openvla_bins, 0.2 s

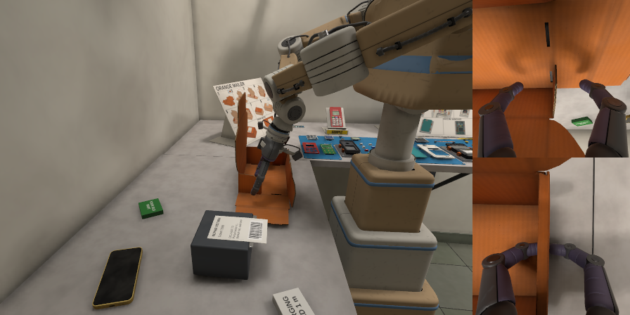R 103 16 1007, -42 82 40, 15 -37 92, 4, tips 0 -18 130, 0 3 129. L 59 70 783, -32 84 44, -16 41 -90, 89, tips 0 53 145, 0 -53 146. Base. Camera 412, -1 -93 -38

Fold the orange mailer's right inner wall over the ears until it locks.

128 128 128 128 128 128 0 128 128 128 128 128 128 135 109 123 129 131 128 166 128 125 128 128 130 128 128 128 128
